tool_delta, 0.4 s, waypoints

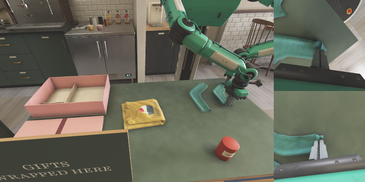R 525 525 559, 0 100 0, 7 0 -100, 4. L 619 526 755, -1 100 1, 79 0 61, 2. Base. Camera 541, -1 61 79, 100 2 0

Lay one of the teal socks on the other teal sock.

R482496434501499500501 L515482432499498499501 B500500500
